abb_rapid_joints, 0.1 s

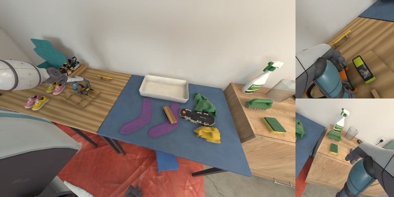R joints 24 143 -43 122 17 9 109, 491 -591 330, 0 0 -100, 100 0 0, 119, tips 21 -14 152, 30 130 154, 6 130 155. L joints 80 97 -94 79 134 -22 -44, 477 850 45, 0 0 -100, -100 -7 0, 77, tips 22 -10 153, 34 -107 155, 9 -107 154. Torso joints 479. Base. Head 29 49. Camera 185 37 659, 58 32 -75, 48 -88 0
T_ROB_R: MoveAbsJ [24.1,142.8,-42.9,121.8,16.9,8.7,108.9], vmax, fine, tool0;
T_ROB_R: g_MoveTo 119.0;
T_ROB_R: Set_thumb [21.3,-13.6,151.9];
T_ROB_R: Set_index [29.9,129.6,153.6];
T_ROB_R: Set_middle [5.7,130.3,154.5];
T_ROB_L: MoveAbsJ [80.2,97.5,-94.5,79.1,134.4,-22.1,-44.4], vmax, fine, tool0;
T_ROB_L: g_MoveTo 76.6;
T_ROB_L: Set_thumb [21.6,-9.6,153.2];
T_ROB_L: Set_index [33.8,-106.7,154.6];
T_ROB_L: Set_middle [9.0,-106.6,154.4];
Set_torso [478.7];
Set_base [0.0,0.0,0.0];
Set_head [28.6,48.7];

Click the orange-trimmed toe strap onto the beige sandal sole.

T_ROB_R: MoveAbsJ [24.1,142.7,-43.0,121.7,16.9,8.7,108.8], vmax, fine, tool0;
T_ROB_R: Set_thumb [21.2,-13.5,151.9];
T_ROB_L: MoveAbsJ [79.6,98.6,-92.4,80.2,131.6,-23.2,-41.7], vmax, fine, tool0;
T_ROB_L: g_MoveTo 60.2;
T_ROB_L: Set_thumb [21.6,-15.2,153.2];
T_ROB_L: Set_index [33.8,-102.5,154.6];
T_ROB_L: Set_middle [9.0,-103.1,154.1];
Set_base [0.0,0.1,0.0];
Set_head [28.7,48.6];
